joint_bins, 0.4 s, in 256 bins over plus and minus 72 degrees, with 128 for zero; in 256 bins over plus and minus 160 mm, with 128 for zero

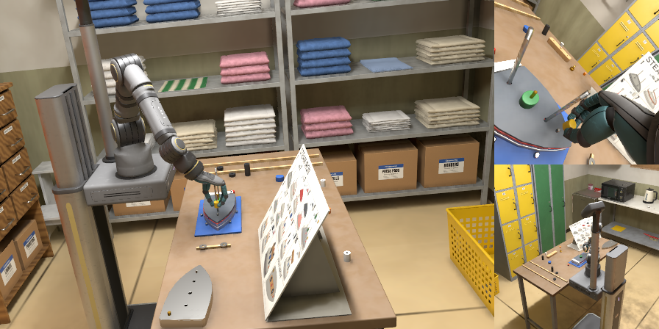R joints 64 23 8 116 -122 -33 75, 364 -288 83, 0 0 -100, 100 0 0, 9, tips 13 26 104, 20 49 105, 6 46 106. Torso joints 576. Base. Camera 504 -1649 728, -2 93 -36, 100 -1 -9

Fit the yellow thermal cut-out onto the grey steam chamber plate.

130 129 132 133 138 138 114 0 129 137 125 127 123 126 127 124 126 128 128 128 128
